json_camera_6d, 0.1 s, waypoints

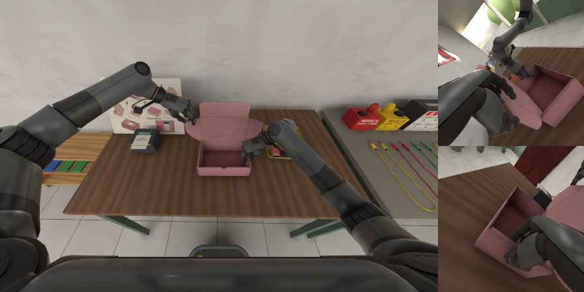R 141 60 713, -1 61 79, -100 -4 2, 0, tips 16 39 123, 25 59 123, 6 45 60, -14 43 56. L -132 -107 642, 28 50 82, -94 -1 33, 18, tips 12 -23 122, 26 -71 125, 6 -44 75, -13 -40 66. Base. Head 0 52. Camera 1427, 0 -63 -78
{"right": {"position": [0.141, 0.060, 0.713], "rotation": [-0.046, 0.792, -0.608, -0.999, -0.044, 0.018], "gripper": 0.000, "thumb": [0.016, 0.039, 0.123], "index": [0.025, 0.059, 0.123], "middle": [0.006, 0.045, 0.060], "ring": [-0.014, 0.043, 0.056]}, "left": {"position": [-0.132, -0.107, 0.642], "rotation": [-0.177, 0.864, -0.471, -0.944, -0.013, 0.330], "gripper": 0.018, "thumb": [0.012, -0.023, 0.122], "index": [0.026, -0.071, 0.125], "middle": [0.006, -0.044, 0.075], "ring": [-0.013, -0.040, 0.066]}, "base": [0.000, 0.000, 0.000], "head": [0.000, 0.899]}

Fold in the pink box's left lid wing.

{"right": {"position": [0.141, 0.072, 0.728], "rotation": [-0.041, 0.779, -0.626, -0.999, -0.037, 0.018], "gripper": 0.001, "thumb": [0.019, 0.056, 0.118], "index": [0.024, 0.050, 0.120], "middle": [0.006, 0.045, 0.063], "ring": [-0.013, 0.043, 0.056]}, "left": {"position": [-0.127, -0.092, 0.658], "rotation": [-0.085, 0.849, -0.521, -0.950, 0.088, 0.299], "gripper": 0.019, "thumb": [0.018, -0.022, 0.124], "index": [0.026, -0.071, 0.124], "middle": [0.006, -0.044, 0.074], "ring": [-0.013, -0.041, 0.066]}, "base": [0.000, 0.000, 0.000], "head": [-0.001, 0.900]}
